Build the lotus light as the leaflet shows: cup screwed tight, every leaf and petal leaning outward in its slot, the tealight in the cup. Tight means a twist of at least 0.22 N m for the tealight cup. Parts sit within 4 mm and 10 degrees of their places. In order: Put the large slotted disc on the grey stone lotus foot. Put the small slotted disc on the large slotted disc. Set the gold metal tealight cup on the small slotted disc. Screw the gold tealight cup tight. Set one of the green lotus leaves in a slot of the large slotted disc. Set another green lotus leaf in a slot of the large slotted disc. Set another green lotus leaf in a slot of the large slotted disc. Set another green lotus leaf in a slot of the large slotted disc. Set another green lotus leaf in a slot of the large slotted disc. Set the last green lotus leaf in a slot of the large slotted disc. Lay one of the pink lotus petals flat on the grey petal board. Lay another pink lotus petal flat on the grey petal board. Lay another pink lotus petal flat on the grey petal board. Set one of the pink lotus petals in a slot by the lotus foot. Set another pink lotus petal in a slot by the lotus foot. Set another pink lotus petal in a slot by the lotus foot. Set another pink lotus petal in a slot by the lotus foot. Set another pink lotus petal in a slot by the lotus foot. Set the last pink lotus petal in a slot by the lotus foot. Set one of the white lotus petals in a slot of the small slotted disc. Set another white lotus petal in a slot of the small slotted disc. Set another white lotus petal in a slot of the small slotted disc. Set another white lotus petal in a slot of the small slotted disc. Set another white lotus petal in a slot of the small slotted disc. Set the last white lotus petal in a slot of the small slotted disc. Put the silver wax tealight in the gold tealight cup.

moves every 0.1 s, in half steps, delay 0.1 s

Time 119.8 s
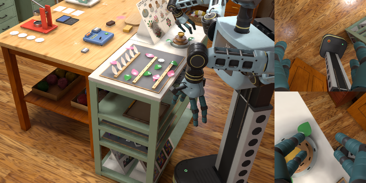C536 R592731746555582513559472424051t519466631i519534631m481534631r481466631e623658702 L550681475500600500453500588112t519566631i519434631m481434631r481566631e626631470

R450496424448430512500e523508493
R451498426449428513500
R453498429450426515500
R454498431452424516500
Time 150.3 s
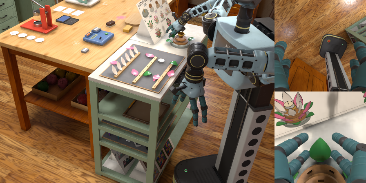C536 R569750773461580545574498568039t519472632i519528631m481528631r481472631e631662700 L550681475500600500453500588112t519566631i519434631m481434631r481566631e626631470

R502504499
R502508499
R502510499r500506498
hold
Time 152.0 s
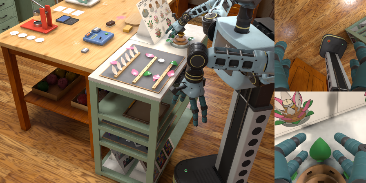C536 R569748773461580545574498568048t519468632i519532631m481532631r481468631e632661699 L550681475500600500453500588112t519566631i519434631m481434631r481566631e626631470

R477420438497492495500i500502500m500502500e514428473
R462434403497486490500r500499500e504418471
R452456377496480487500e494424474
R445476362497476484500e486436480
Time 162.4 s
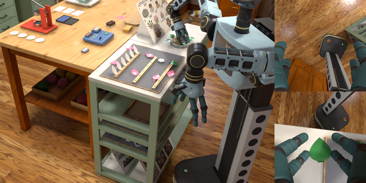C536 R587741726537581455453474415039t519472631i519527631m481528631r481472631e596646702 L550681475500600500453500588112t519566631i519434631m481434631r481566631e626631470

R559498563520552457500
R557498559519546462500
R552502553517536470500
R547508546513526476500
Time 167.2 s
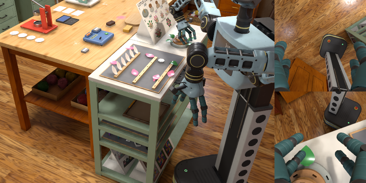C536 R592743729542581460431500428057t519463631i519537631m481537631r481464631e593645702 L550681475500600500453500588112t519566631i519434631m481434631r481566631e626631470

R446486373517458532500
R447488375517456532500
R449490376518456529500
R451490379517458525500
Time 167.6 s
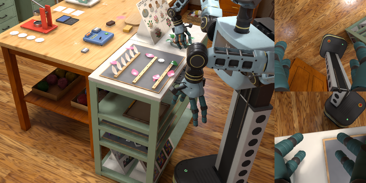C536 R582741710536591479451499413057t519463631i519537631m481537631r481464631e598630693 L550681475500600500453500588112t519566631i519434631m481434631r481566631e626631470

R453490383517460521500
R455492391513464518500e492460460
R458494398511470515500e498478477
R464500411507478510500e503496496
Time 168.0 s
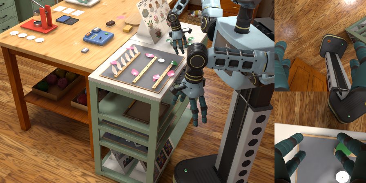C536 R574740692529595495470504405057t519463631i519537631m481537631r481464631e596622685 L549681475500600500453500588112t519566631i519434631m481434631r481566631e626631470

R470506428506484508500e501510511
R479520452e497526526
R487530473e496534533
R497528488e496530529
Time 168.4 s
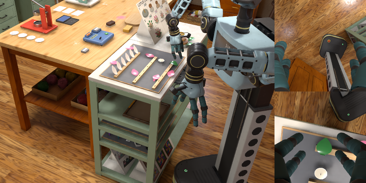C536 R570742683527596500477506403057t519463631i519537631m481537631r481463631e596624688 L550681475500600500453500588112t519566631i519434631m481434631r481566631e626631469

Re499518516
hold
hold
hold
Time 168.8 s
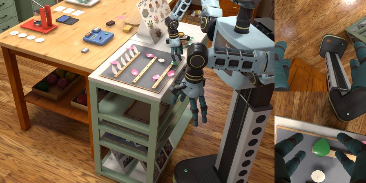C536 R570745682526596499477506403057t519463631i519537631m481537631r481463631e595627690 L550681475500600500453500588112t519566631i519434631m481434631r481566631e626631470

R501516506499500498500t500498500i500502500m500502500r500497500
R501534511
R501546511i500502500m500502500
R501546506497500499500
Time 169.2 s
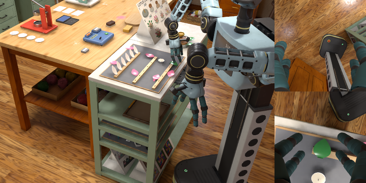C536 R570749683527596499477505403060t519461631i519538631m481538631r481461631e592630692 L550681475500600500453500588112t519566631i519434631m481434631r481566631e626631470

R502538504
R503530501
R502520499
R502510499
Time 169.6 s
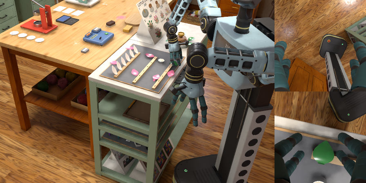C536 R570754684528596498477504403061t519461631i519539631m481539631r481461631e589634694 L550681475500600500453500588112t519566631i519434631m481434631r481566631e626631470

hold
Rt500506500i500494500m500494500r500506500
Rt500501500i500498500m500498500r500502500
Rt500505499i500492499m500492499r500508499
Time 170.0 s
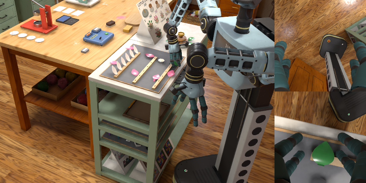C536 R570755684528596498477504403055t519464631i519536631m481536631r481464631e589634695 L550681475500600500453500588112t519566631i519434631m481434631r481566631e626631469

Rt500505500i500495500m500495500r500505500
Ri500495500m500495500r500505500
Rt500505500i500495500m500495500r500504500
Rt500501500i500499500m500499500r500501500
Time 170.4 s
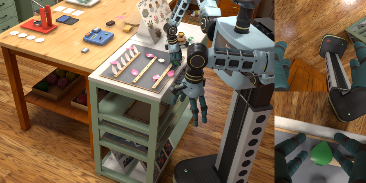C536 R570755684527596498477504403045t519469631i519531631m481531631r481469631e589634695 L550681475500600500453500588112t519566631i519434631m481434631r481566631e626631470

Rt500504499i500494499m500494499r500506499
Rt500502500i500498500m500498500r500503500
Rt500503500i500495500m500495500r500504500
Rt500505500i500492499m500491499r500508499
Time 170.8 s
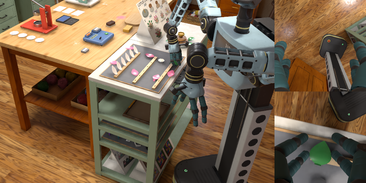C536 R570755684527596498477504403038t519472631i519527631m481528631r481471631e589634695 L550681475500600500453500588112t519566631i519434631m481434631r481566631e626631470

Rt500508498i500488497m500487497r500512497
Rt500499500i500503500m500500501r500501500
Ri500506501m500501500r500501501
hold
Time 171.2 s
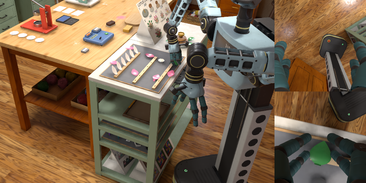C536 R570755684527596498477504403032t519475630i519523630m481528631r481471631e589634695 L550681475500600500453500588112t519566631i519434631m481434631r481566631e626631470

Rt500498501
Rm500499500
hold
hold
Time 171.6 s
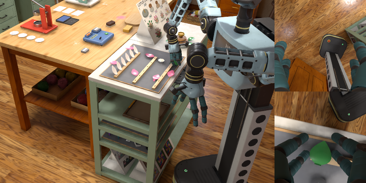C536 R570755684527596498477504403038t519473631i519527631m481529631r481471632e589634695 L550681475500600500453500588112t519566631i519434631m481434631r481566631e626631470

Rm500498500
Rr500502499
R503496501
R503492501501500502500r500503499
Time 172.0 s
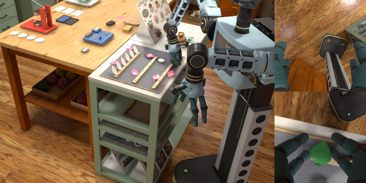C536 R570755684527596498477504403038t519473631i519527631m481529631r481472631e589634695 L550681475500600500453500588112t519566631i519434631m481434631r481566631e626631470

R503484501
R502478499m500497500
R502472499
R502466499m500497499
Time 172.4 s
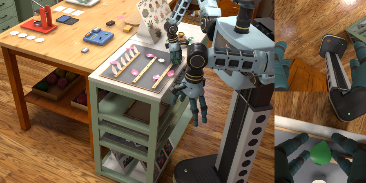C536 R570752684527596498477505403038t519473631i519527631m481528632r481472631e591631693 L550681475500600500453500588112t519566631i519434631m481434631r481566631e626631470

R502466499
R503468501m500497499
R503478501
hold
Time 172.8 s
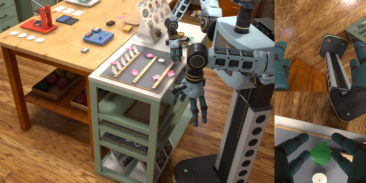C536 R570747684527596498477505403038t519473631i519527631m481528631r481472631e594628691 L550681475500600500453500588112t519566631i519434631m481434631r481566631e626631470

hold
Rm500497499
Rm500496499r500503499
hold
R502496504500502500500
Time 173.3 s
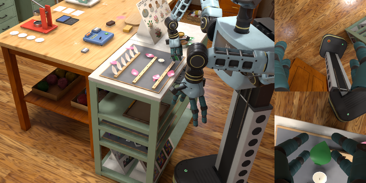C536 R570746684527596498477505403038t519473631i519527631m481528631r481472631e594628691 L550681475500600500453500588112t519566631i519434631m481434631r481566631e626631470

R504486518498508501500r500504500
R507478539495518503500
R511478564489536505500m500496500
R514484580485552505500
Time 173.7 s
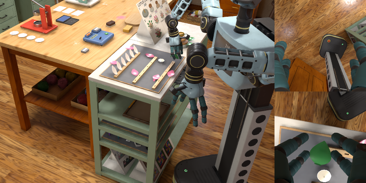C536 R570744689525597494469502405038t519473631i519527631m481528631r481472631e599627690 L550681475500600500453500588112t519566631i519434631m481434631r481566631e626631470

R514490589480566505500e558530523
R516492590476574500500
R515494588472578498500
R515494588470578492500
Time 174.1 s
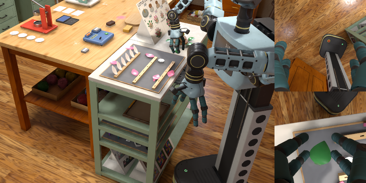C536 R573742702517595473435490425038t519473631i519527631m481528631r481472631e607632694 L550681475500600501453500588112t519566631i519434631m481434631r481566631e626631470

R515496586468578489500r500505499
R514494584466576485500
R514494584466572481500
R514496584467568478500e472578538
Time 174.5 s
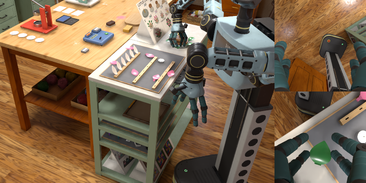C536 R575741716507586450409485462038t519473631i519527631m481528631r481472631e606642700 L550681475500600501453500588112t519566631i519434631m481434631r481566631e626631469

R513496583469558477500
R515498577472550478500
R514502571477538480500
R511508559484526485500m500496499
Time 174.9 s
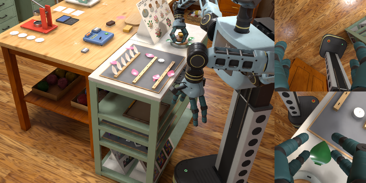C536 R577740728499575434400493493038t519473631i519527631m481528631r481472631e600656706 L550681475500600500453500588112t519566631i519434631m481434631r481566631e626631469

R506522539491514491500
R503530521
hold
R503514501
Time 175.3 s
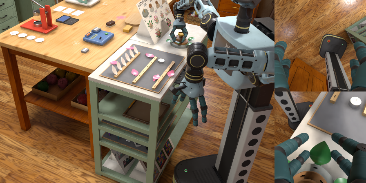C536 R577744734498572431400497500038t519473631i519527631m481528631r481472631e594666707 L549681475500600500453500588112t519566631i519434631m481434631r481566631e626631469

hold
hold
hold
R509502509502502499500
R510506517505502497500r500505498
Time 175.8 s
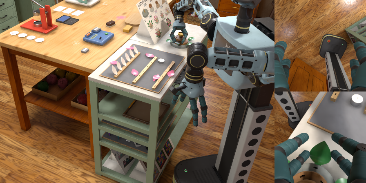C536 R577745734498573431400497500038t519473631i519527631m481528631r481472631e594667707 L550681475500600500453500588112t519566631i519434631m481434631r481566631e626631469

R510510515
R506514508
R504512503m500495499r500505499
R503512501
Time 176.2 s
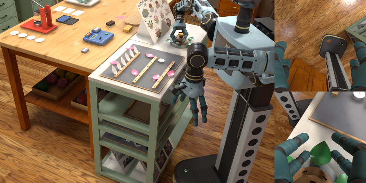C536 R578747736498574433400498501038t519473631i519527631m481528631r481473630e592670707 L550681475500600500453500588112t519566631i519434631m481434631r481566631e626631469

R503510501
R503510501r500505500
R503508501
hold
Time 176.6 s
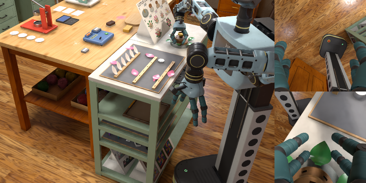C536 R578748736498574433400498500038t519473631i519527631m481528631r481472631e591672707 L550681475500600500453500588112t519566631i519434631m481434631r481566631e626631469

hold
hold
hold
hold
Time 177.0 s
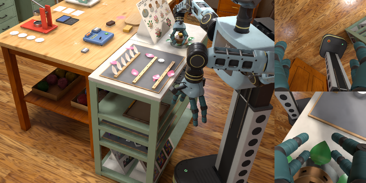C536 R578749736498574433400498500038t519473631i519527631m481528631r481472631e591672707 L550681475500600500453500588112t519566631i519434631m481434631r481566631e626631469

R502502499m500494499
R502506499
R502508499
R502508499r500505499
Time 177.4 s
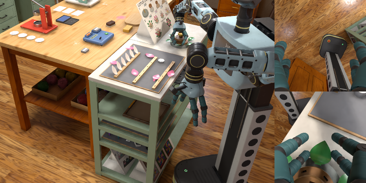C536 R578750736498574433400498500038t519473631i519527631m481528631r481472631e590673707 L550681475500600500453500588112t519566631i519434631m481434631r481566631e626631469

R504506498
Rt500495500i500505500m500499499r500500499
Rm500500499r500499499
Rm500501499r500499500
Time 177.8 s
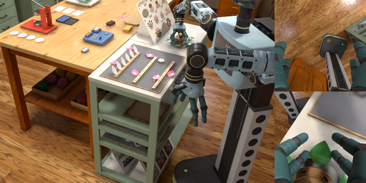C536 R578751736498574433400498500044t519469631i519530631m481528631r481471631e590674706 L550681475500600500453500588112t519566631i519434631m481434631r481566631e626631469

Rr500498500
Rm500501500
Rm500502500r500498500
Rm500503501r500498500
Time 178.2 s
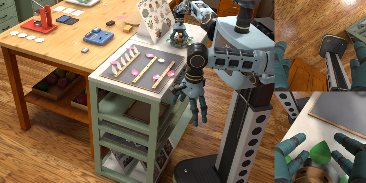C536 R578751736498575433400498500047t519468631i519532631m481529630r481470631e590674706 L550681475500600500453500588112t519566631i519434631m481434631r481566631e626631469

Rr500498500
Rr500498500
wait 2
R502482499
R502464499
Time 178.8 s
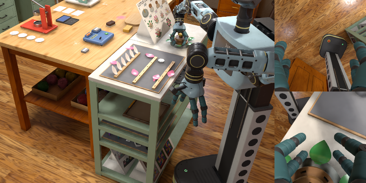C536 R578750736499574433400499500047t519468631i519532631m481532631r481468631e590674707 L550681475500600500453500588112t519566631i519434631m481434631r481566631e626631469

R502454499
R504456498
R503470496
hold
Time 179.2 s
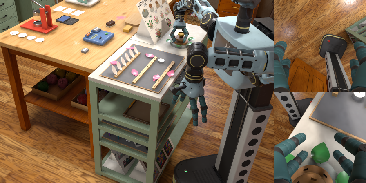C536 R578744736498575433400498500047t519468631i519532631m481532631r481468631e593668707 L550681475500600500453500588112t519566631i519434631m481434631r481566631e626631470

R501494497
hold
hold
Rt500498501i500502501m500502501r500498501
Rt500490502i500510502m500510502r500490502
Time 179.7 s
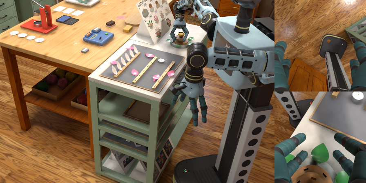C536 R578743736498574433400498500048t519467631i519532631m481532631r481467631e594667707 L550681475500600500453500588112t519566631i519434631m481434631r481566631e626631469

Rt500478502i500522502m500522502r500478502
Rt500474500i500529500m500529500r500471500
Rt500476498i500526498m500526498r500474498
hold
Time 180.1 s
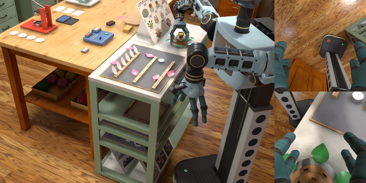C536 R578743736498574433400498500100t519441633i519558633m481558633r481442633e594667707 L550681475500600500453500588112t519566631i519434631m481434631r481566631e626631469

hold
hold
Rr500499500
R492498493503496501500t500511500i500488500m500489500r500512500
R473498480507490505500e507466497
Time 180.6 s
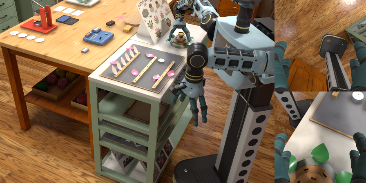C536 R578743736498574433400498500111t519435631i519565631m481566631r481434631e594667707 L550681475500600500453500588112t519566631i519434631m481434631r481566631e626631469

R448500465517482512500t500510500i500488500m500489500r500512500e516438492
R428498450525472519500t500510499i500489499m500490499r500511499
R412496442533460522500t500510499i500489498m500490499r500511499
R405494437539450526500t500510497i500489494m500490498r500512495
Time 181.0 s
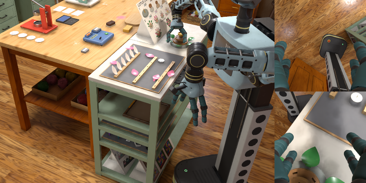C536 R570744731501580440401493489084t519449632i519550631m481552632r481449631e596656705 L550681475500600500453500588112t519566631i519434631m481434631r481566631e626631470

R403496436543444524500t500512488i500486487m500489490r500513488
R403496436544438523500t500517482i500484483m500486485r500517482
R403496436543438520500i500487486m500484483
R405498437541438516500t500500501i500498499m500496498r500502499
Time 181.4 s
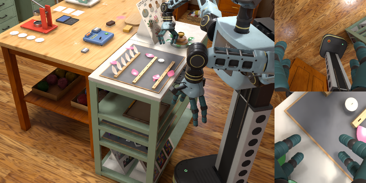C536 R554744722506592462411488457049t518467618i519533618m481537622r481466619e597647702 L550681475500600500453500588112t519566631i519434631m481434631r481566631e626631470

R409498439536442511500t500501498i500497496m500497496r500503496e472486491
R414500441532448507500t500502498i500499499m500501500r500501499
R420502448525456506500t500507494i500494496m500495497r500507496
R428506452519466502500t500502497i500499498m500496495r500502497
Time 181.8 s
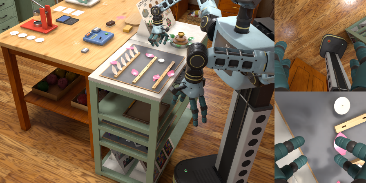C536 R539744713510598484430496429042t519471614i519529614m481532617r481471615e591645701 L550681475500600500453500588112t519566631i519434631m481434631r481566631e626631470

R444516462512478501500t500501500i500498499m500498499r500502499
R466528476507488501500t500499500i500501499m500498497r500499499
R485530487t500501499i500498499m500499500r500502499
R496522495t500504498i500495498m500495499r500505498
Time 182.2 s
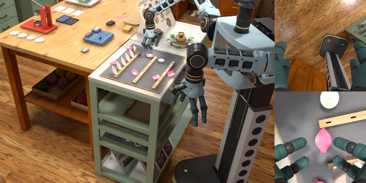C536 R530747707512599492440501420039t519472613i519527613m481529614r481473613e586650702 L549681475500600500453500588112t519566631i519434631m481434631r481566631e626631469

Rt500499500i500501500m500501500r500499500
Rt500499500i500502500m500501498
hold
Rt500499500
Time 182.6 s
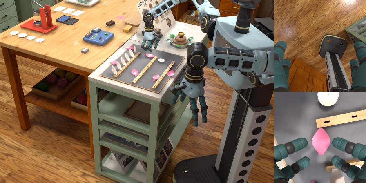C536 R530750707511599493440501420038t519473612i519527612m481528613r481473612e586650702 L550681475500600500453500588112t519566631i519434631m481434631r481566631e626631469

R502502499r500499500
R502514499
R501528497499500503500
R501538497
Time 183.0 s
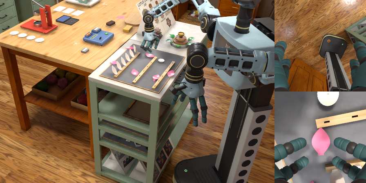C536 R530751707511599492440500420039t519472612i519528612m481528612r481472613e585652702 L550681475500600500453500588112t519566631i519434631m481434631r481566631e626631469

R502540499
R502538499
R502534499501500502500
R502528499
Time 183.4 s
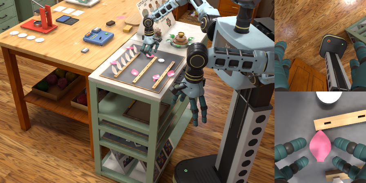C536 R530758707510599492440500420039t519472612i519528612m481528612r481472613e584656703 L550681475500600500453500588112t519566631i519434631m481434631r481566631e626631469

R502524499m500499500
R502516499t500502499i500496499m500496499r500503499
R502510499t500501499i500499499m500499499r500501499
Rt500502499i500497499m500497499r500503499
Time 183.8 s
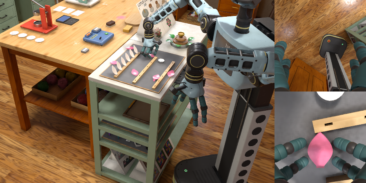C536 R530761707510599492440500420037t519473612i519526612m481526612r481473612e583658703 L550681475500600500453500588112t519566631i519434631m481434631r481566631e626631469

Rt500499500i500501500m500501500r500499500
Rt500502499i500497499m500497499r500503499
Rt500502498i500499498m500499498r500501498
Ri500498498r500502498
Rt500503498m500499498
Rt500503499i500497499m500496499r500503499
Rt500505499i500494499
Rt500505500m500495500r500504499
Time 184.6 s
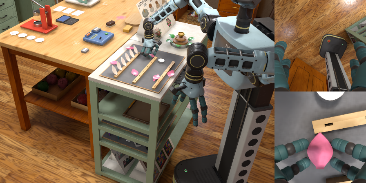C536 R530762707510599492440500420029t519477609i519523609m481523609r481476610e583658703 L550681475500600500453500588112t519566631i519434631m481434631r481566631e626631469

Rt500505500i500495500m500495500r500506499
Rt500505500i500495500m500500501r500501499
Rt500505500i500495500m500501500
Rt500505500i500500499
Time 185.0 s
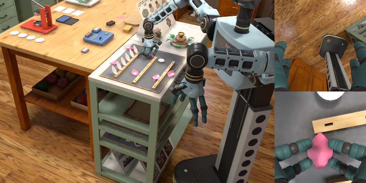C536 R530761707510599492440500420020t519482609i519519610m481521610r481479609e583658703 L550681475500600500453500588112t519566631i519434631m481434631r481566631e626631469

Rt500505500i500500499
Rt500506499
Rt500506499
Rt500507498i500499499
